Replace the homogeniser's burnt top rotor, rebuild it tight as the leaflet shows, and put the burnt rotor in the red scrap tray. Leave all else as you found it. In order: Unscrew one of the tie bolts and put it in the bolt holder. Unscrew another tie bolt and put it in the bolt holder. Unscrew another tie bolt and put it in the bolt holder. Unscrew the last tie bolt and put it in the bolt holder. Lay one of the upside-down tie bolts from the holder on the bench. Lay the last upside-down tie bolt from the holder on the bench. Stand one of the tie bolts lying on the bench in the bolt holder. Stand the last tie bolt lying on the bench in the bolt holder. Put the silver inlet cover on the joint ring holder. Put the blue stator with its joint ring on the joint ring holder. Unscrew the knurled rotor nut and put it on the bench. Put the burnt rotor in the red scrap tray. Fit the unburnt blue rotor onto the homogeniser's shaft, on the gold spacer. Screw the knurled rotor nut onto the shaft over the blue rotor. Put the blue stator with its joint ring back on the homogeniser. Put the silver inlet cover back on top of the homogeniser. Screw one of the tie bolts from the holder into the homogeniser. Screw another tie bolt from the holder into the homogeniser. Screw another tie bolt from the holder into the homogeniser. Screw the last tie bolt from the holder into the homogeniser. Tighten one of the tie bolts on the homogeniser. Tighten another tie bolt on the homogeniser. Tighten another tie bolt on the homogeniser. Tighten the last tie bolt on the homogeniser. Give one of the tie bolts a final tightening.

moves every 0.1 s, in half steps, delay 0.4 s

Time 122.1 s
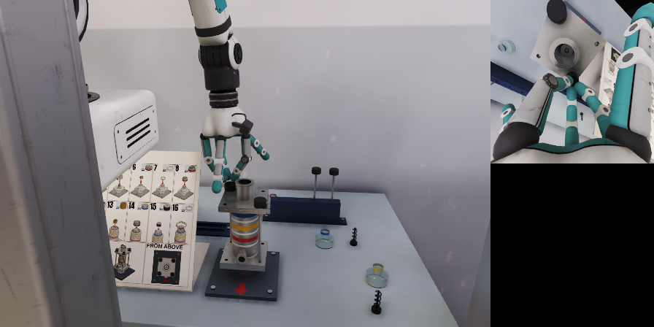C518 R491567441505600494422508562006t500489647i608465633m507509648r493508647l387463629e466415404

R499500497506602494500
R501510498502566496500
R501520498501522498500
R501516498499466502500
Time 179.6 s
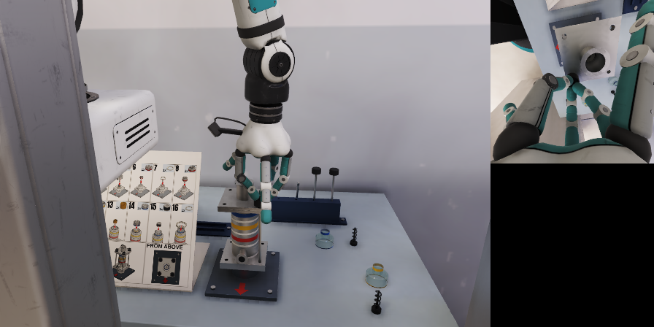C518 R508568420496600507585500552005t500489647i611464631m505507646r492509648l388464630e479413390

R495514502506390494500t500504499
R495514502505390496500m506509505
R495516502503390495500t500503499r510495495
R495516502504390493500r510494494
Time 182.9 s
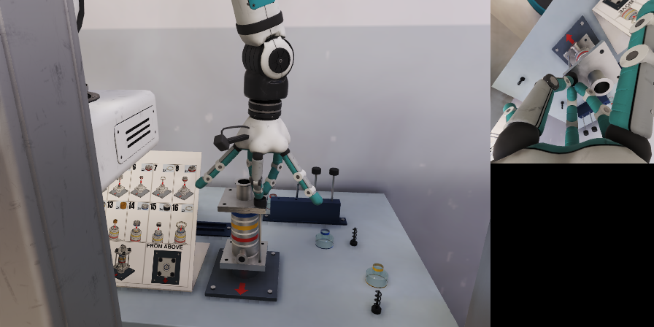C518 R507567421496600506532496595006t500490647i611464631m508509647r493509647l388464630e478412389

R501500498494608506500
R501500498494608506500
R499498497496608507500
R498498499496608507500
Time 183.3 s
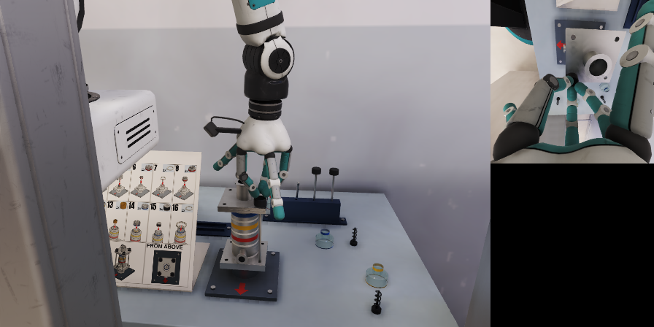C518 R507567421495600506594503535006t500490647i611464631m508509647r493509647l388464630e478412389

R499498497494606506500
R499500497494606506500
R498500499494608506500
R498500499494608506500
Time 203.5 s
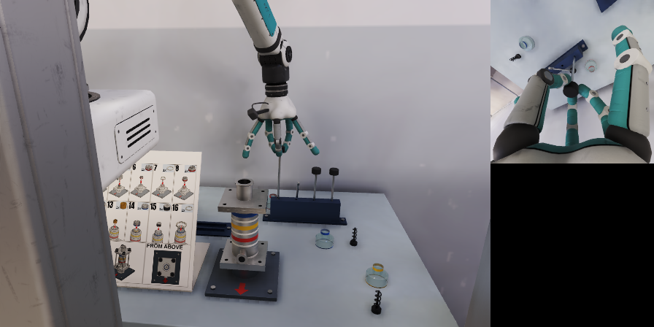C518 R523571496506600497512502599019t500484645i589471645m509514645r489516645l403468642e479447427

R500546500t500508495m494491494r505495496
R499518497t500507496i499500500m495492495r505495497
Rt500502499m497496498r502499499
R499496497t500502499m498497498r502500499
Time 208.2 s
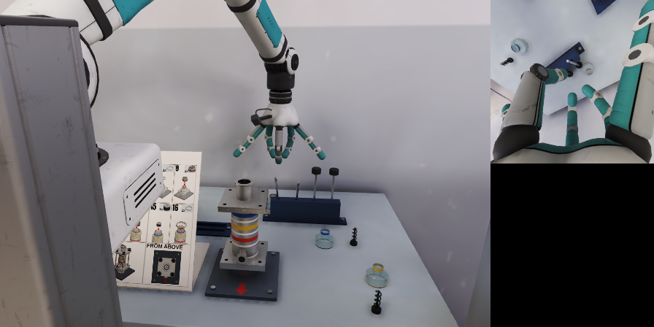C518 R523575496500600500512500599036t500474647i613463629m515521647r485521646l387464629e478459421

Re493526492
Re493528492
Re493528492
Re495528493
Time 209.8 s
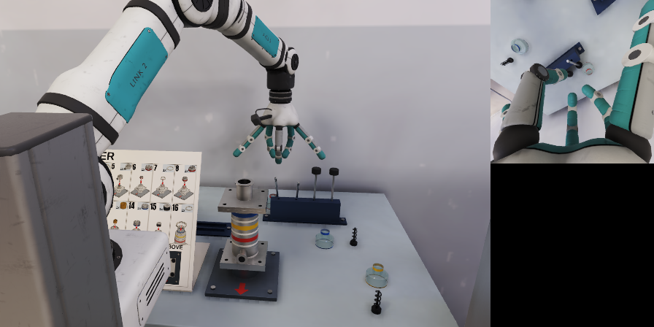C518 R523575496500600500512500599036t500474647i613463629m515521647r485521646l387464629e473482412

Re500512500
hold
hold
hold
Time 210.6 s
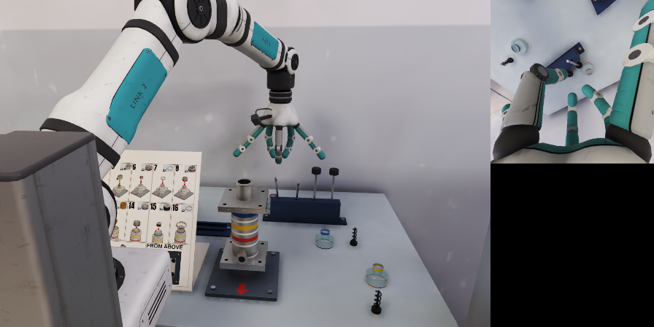C518 R523575496500600500512500599036t500474647i613463629m515521647r485521646l387464629e473485411

R495514493500418500500t500502499m499498499r501499499
R493514492500414500500t500506498i499501501m497495498r503496498l503501503
R493514492500412500500t500501500i503499498m500499500r501500500l499500500
R493514492500412500500t500503499i502499498m498497499r502497499l502501501
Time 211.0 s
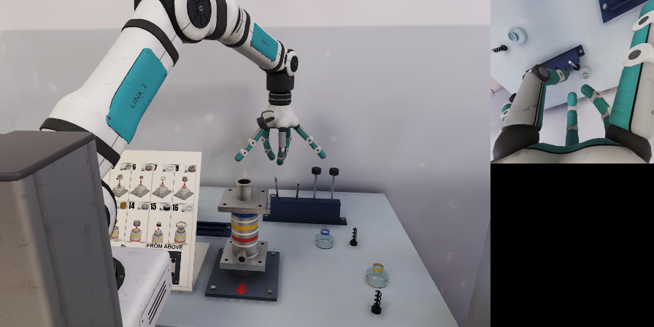C518 R522577496500600500478500597031t500476646i612463630m514519646r486519646l387463629e473485411

R495514493500416500500t500497501i503499497m501502501r499501501l499500499
R495512493500426500500r499501501l498499498
R497510494500440500500
R498504495503464499500t500499501i501500499
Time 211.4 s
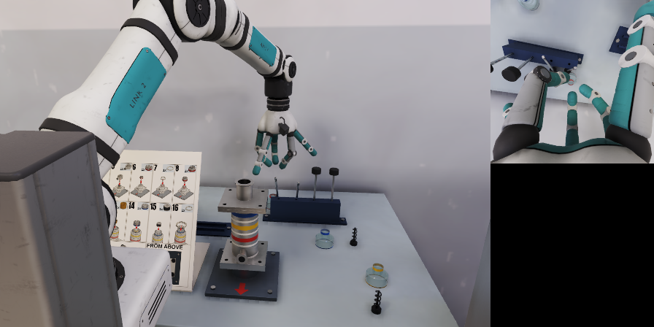C518 R521580495500600500429500570026t500479645i610464632m512517646r488518645l388464630e472485411

Rl499500499
hold
hold
Rl499499498
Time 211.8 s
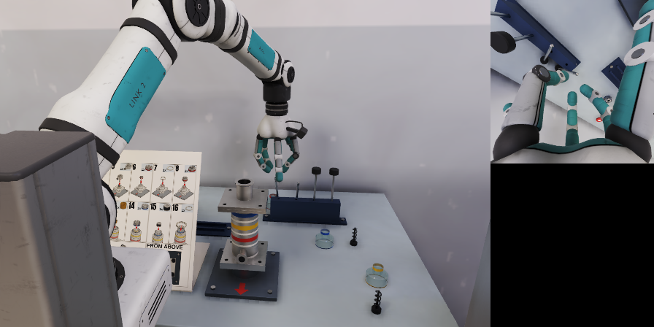C518 R520583494500600500404500528029t500477646i612463630m513518646r487518646l388463630e472485411

hold
Rl497499497
hold
hold
R499510490
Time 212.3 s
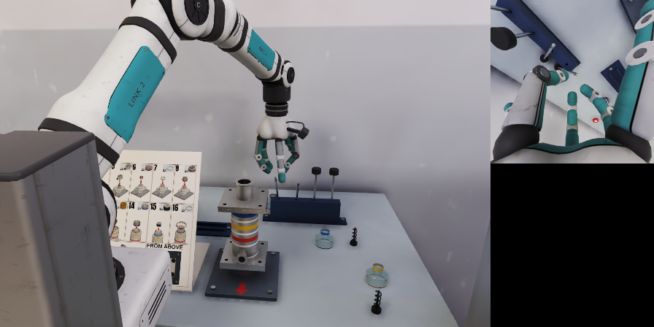C518 R521583493500600500403500526029t500477647i613463629m513518646r487518646l390464631e472484411

R500520484
R500526487497500501500
R499528493
R500528500500500500500
R501524503
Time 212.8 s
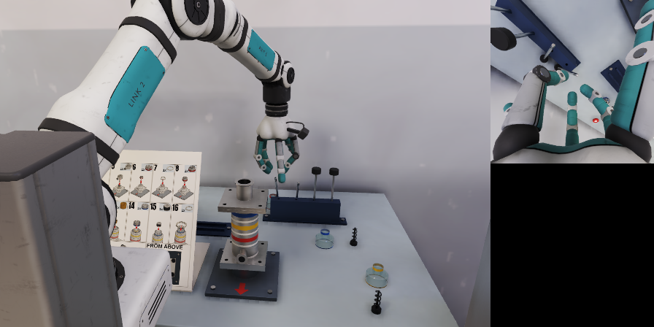C518 R520584492500600500403500526029t500477647i613463629m513518646r487518646l388464630e472484410

R502512501
hold
hold
hold
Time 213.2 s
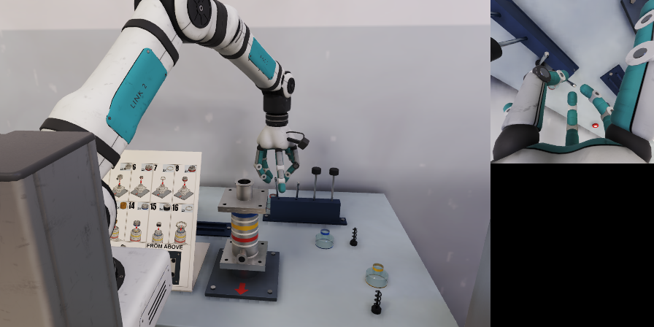C518 R521590492500600499403500526029t500477647i613463629m513518646r487518646l388464630e473486412

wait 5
Rt500503500m499498500r501498500l499500499
Rt500505500m498497500r502497500
Rt500505500m497496500
Rt500505500m497496500r503497500l498499498
Rt500505500m497496500r503497500
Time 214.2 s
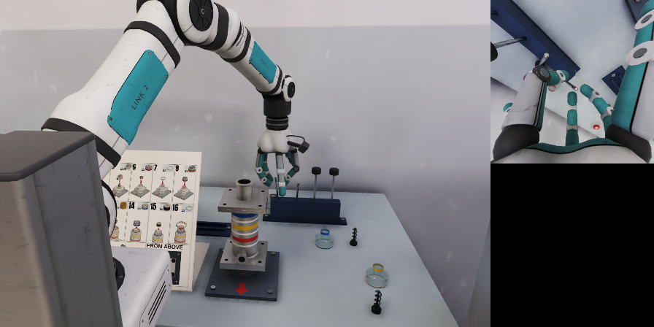C518 R521591492500600500403500526029t500477647i613463629m513518646r487518646l388464630e473486412

Rt500505500m497496500r503496500
Rt500505500m497496500r502496500
Rt500505500m497496500r503496500
Rt500506500m497496500r503496500
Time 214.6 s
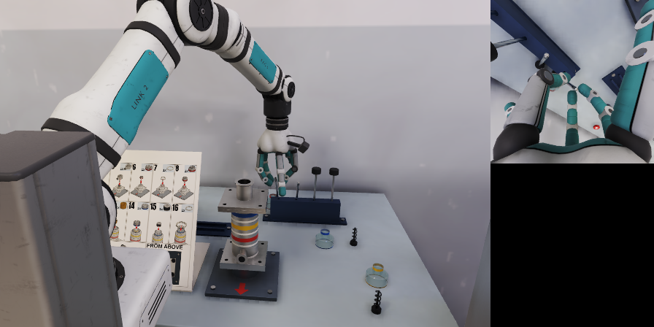C518 R521591492500600500403500526019t500483647i613463629m510514647r489515646l389464631e473486412

Rt500506500m497496500r503496500
Rt500505500m496495501r503495500
Rt500503498m498497498r502498498
Rt500508494i497501503m495494494r504494495l501500501
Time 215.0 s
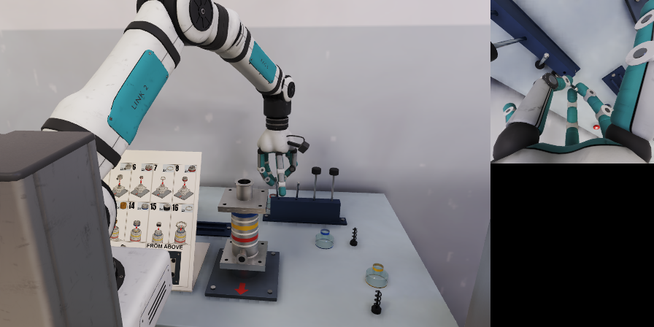C518 R521591492500600500403500526008t500490647i613463629m507510647r492511647l388464630e473486412

Rt500513491i494502505m493491491r507491493l504501504
R499492497t500514491i494502505m492490492r507490493l507502506
R499478497i494502505l507503506
R499460497i494502505m493491493l506502505
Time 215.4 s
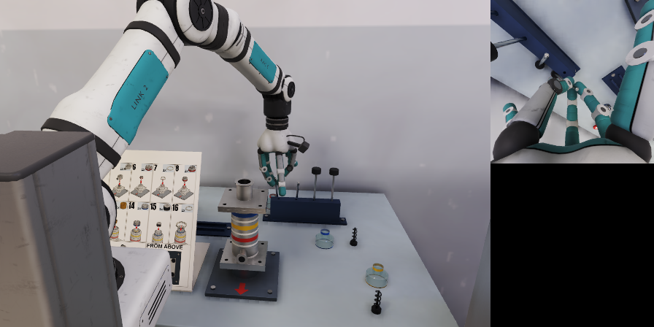C518 R521591492500600500403500526003t500492648i613463629m506508648r493509647l388464630e473486412

R499438497i494502505l506502505
R499426497i494502504m494491494
R498422499t500511493i494502504m495493495r506491494
R498426499t500509495i493502504m496495496r505493495
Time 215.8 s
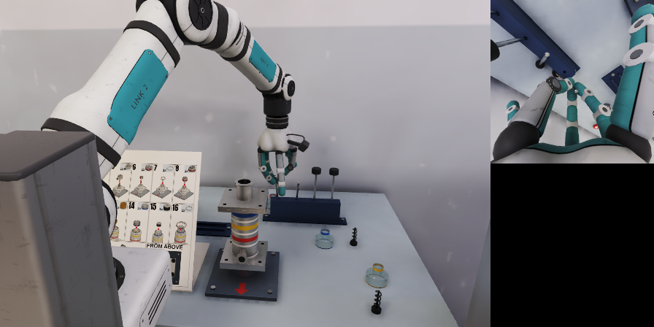C518 R521589492500600500403500526001t500493646i606466635m505507646r493509647l395466636e473485411

R499436497i493502504
R501452498m496494496
R501476498i495502502r505492495
hold
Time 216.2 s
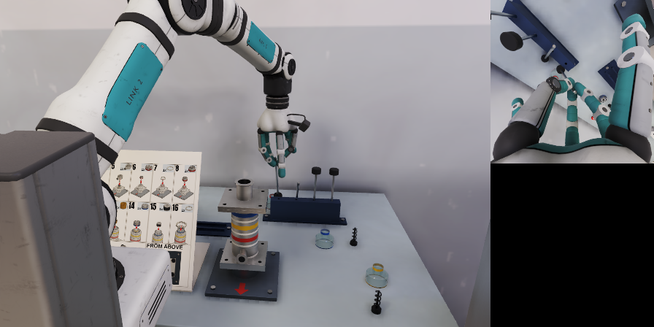C518 R521574492500600500403500526001t500493646i598468640m505507646r494509647l400467640e470481408

Ri497501501
hold
hold
hold
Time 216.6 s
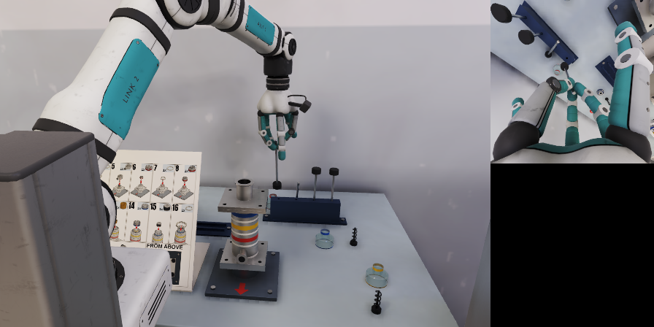C518 R521566492500600500403500526002t500493647i591470644m505507646r494509647l400467640e470480407

hold
hold
hold
R503498474500498500500
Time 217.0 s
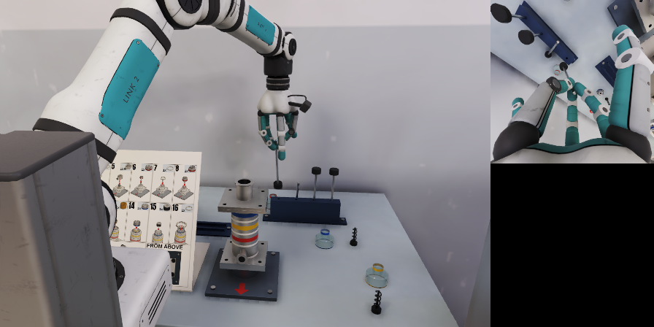C518 R521566492500600500403500526002t500493647i590471645m505507646r494509647l400467640e470480407

R507498449500496500500
R514496428501494498500
R517498418500494500500
R520500413500494500500
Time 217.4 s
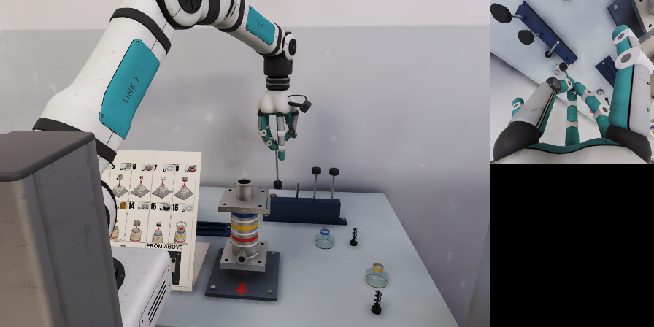C518 R521566492500600500403500526002t500493647i589471645m505507646r494509647l400467640e470480407

R524504413500494500500
R532506415500494500500r506491494
R537510418500494500500t499510494m495494496r506490494
R540514422500494500500r506490493
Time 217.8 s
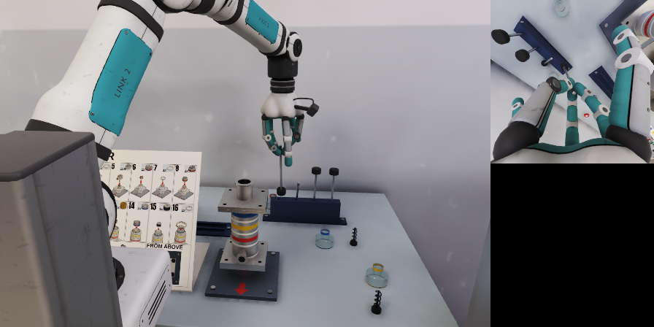C518 R524566476500600500402500521002t500493647i589471645m505507646r494509647l400467640e468472395

R542516422500494500500t499511493
R543516423498496499500t499511493m495493495r507489493
R543516423498496499500
R539524428500496500500t499511493m494492495r507489492
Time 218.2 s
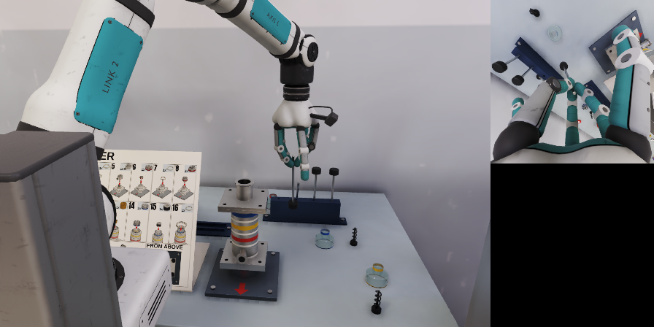C518 R531568459500600500401500517001t500493646i589471645m505507646r494509647l400467640e468469387

R531534433500496500500t499512493
R521540443t499512493r507488492
R511544454
R506542464
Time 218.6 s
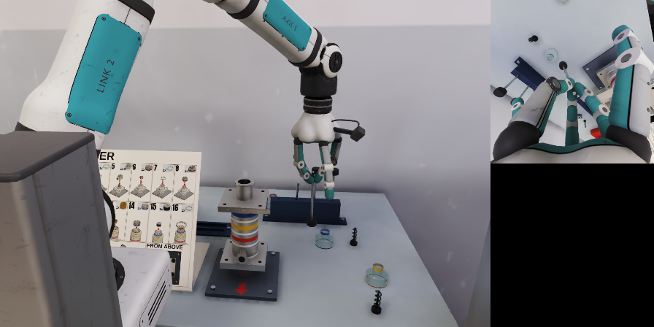C518 R540572443500600500401500513001t500494646i589471645m505507646r494509647l400467640e470468382

R503536472
R501522485
hold
hold
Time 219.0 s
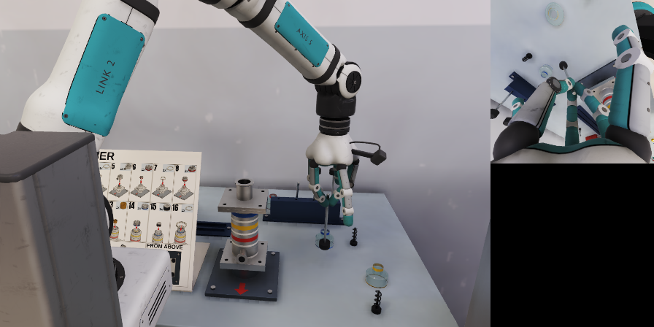C518 R545581432500600500401500512001t500494646i589471645m505507646r493508647l400467640e473469380

hold
hold
hold
hold
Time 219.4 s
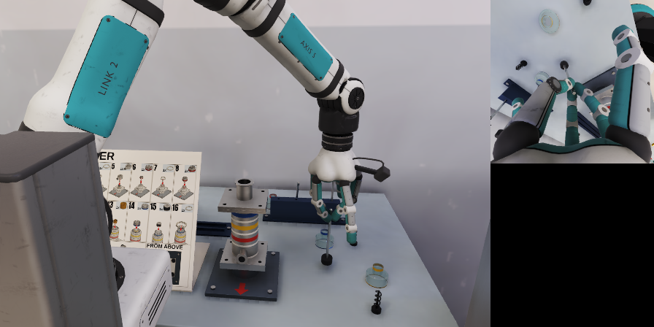C518 R545586429500600500401500512001t500494646i589471645m505507646r493508647l400467640e474469380

hold
Rt499512492
hold
hold
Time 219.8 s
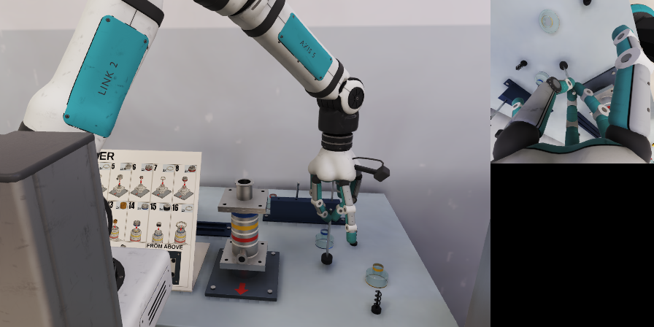C518 R545586429500600500401500512001t500494646i589471645m505507646r493508647l400467640e474469380

R499508497
R498518495t499512492r508488491
R498520487t499512492
R497514480t499512493
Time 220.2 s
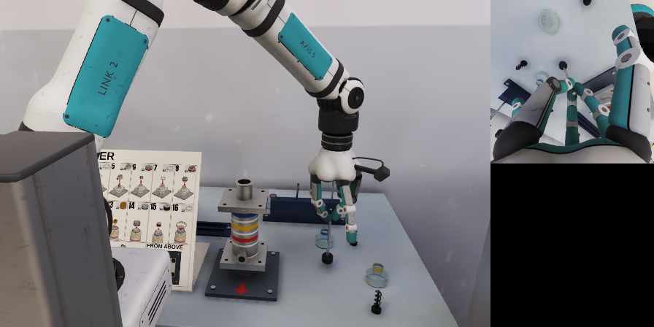C518 R545586429500600500401500512001t500494646i589471645m505507646r493508647l400467640e474469380

R496510469t499512493
R493514458t499512493
R492518455t499512492r507489492
R492522455t499512492
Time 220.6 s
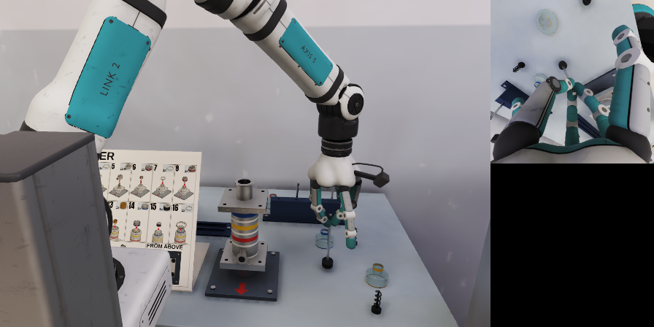C518 R545589428500600500401500512001t500494646i589471645m505507646r493508646l400467640e475469381

R493526458t498512492
R495528459t498512492
R494530460t499513493m493493494
R495530463t499513493
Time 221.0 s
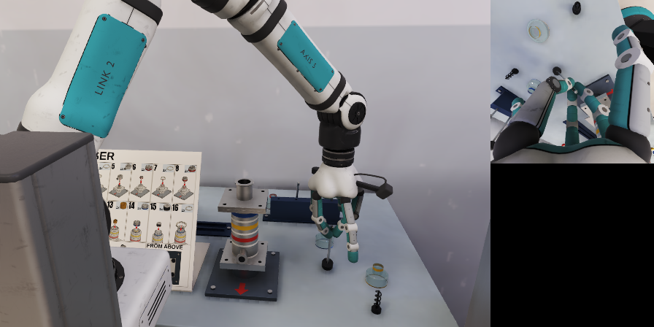C518 R544591420500600500401500512001t500493646i589471645m505506647r494508646l400467640e474468378

R495534468t499513493r507489493
R495536468t499513492m492493493
R496538470t499513492
R495540475t499513492m491492493
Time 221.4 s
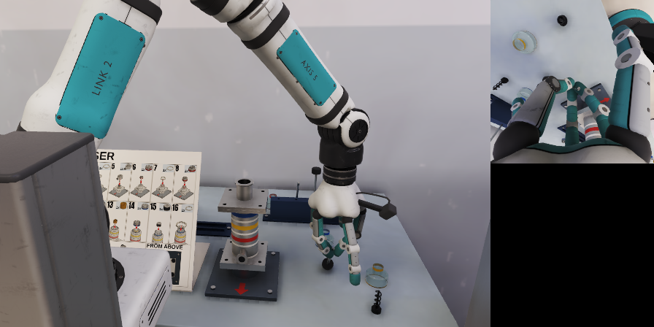C518 R543598411500600501401500512002t500493647i589471645m506507647r494508646l400467640e475468375

R496542478498500499500t499513492
R497542480t499513492
R499542486t499512492m492490493
R497542489t499512492
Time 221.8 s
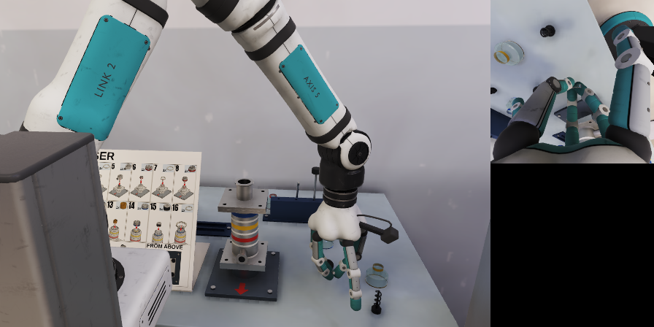C518 R542606404500600501401500512002t500493647i589471645m507508647r494508646l400467640e479470375

R498534492t500510493r507493494
R498526495m492492493r507494495
R499512497
R498504499
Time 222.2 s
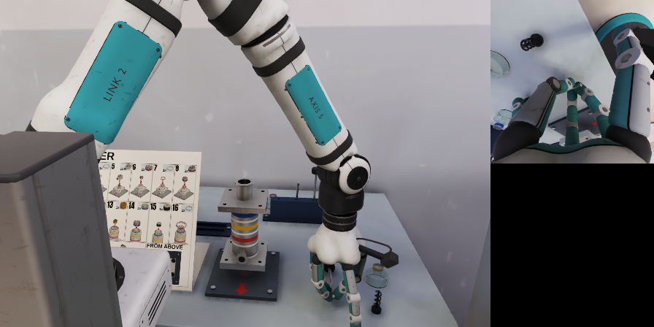C518 R542616401500600500401500512000t500496645i589471645m506505646r494506645l400467640e485473376

hold
hold
hold
hold
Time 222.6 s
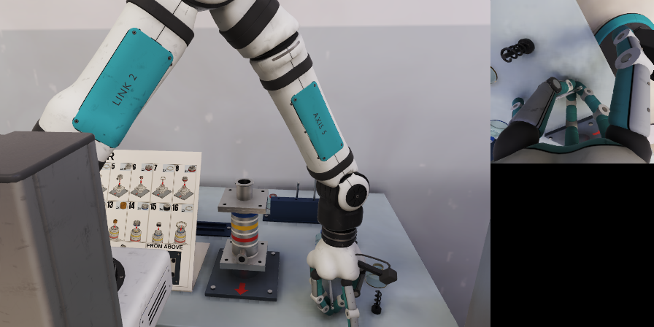C518 R542620400500600500401500512000t500496645i589471645m506505646r494505645l400467640e487475377

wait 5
Rt500509494i501500500m493493494r506495495
Rt500501498i509497496m497499497r502500498l496499497
Rt500490501i517494490m503507500r497507501l494498495
Rt500485502i514495491m505510501r495510502l489496490
Ri511496491m505509501l490497491
Rt500493501i509497493
Rt500497500i507498494
Rt500498500r499502500
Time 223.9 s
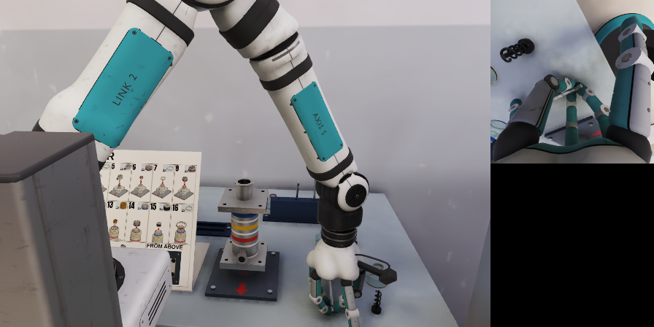C518 R542620400500600500401500512011t500487646i604466637m508511646r491511646l394466635e487475377

Rt500499500
hold
hold
hold
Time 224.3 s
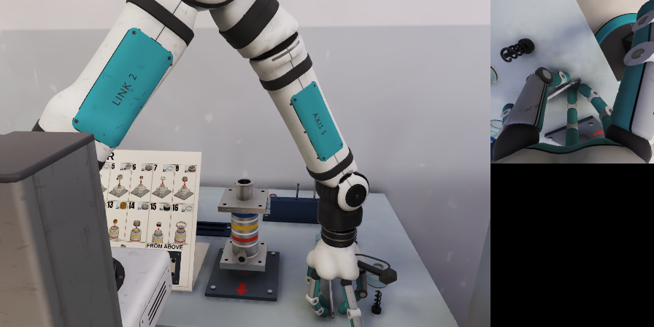C518 R542620400500600500401500512024t500480646i613463629m512516646r489516646l388464629e487475377

R498486499
R498472499
R500464504
R501460512
R502448522
R503438529
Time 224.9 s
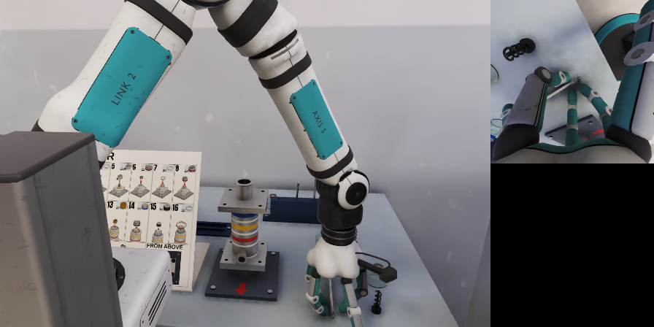C518 R542619400500600500401500512024t500480646i613463629m512516646r488516646l388464629e486474377

R503444529
R502458522
R501478512
R500492504
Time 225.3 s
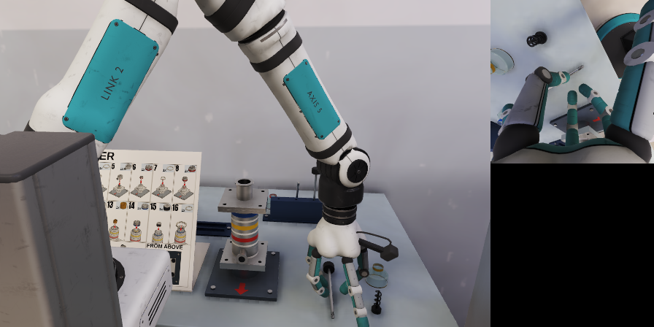C518 R542609403500600500401500512024t500480646i613463629m512516646r488516646l388464629e481471375

hold
hold
hold
R496478507500508500500
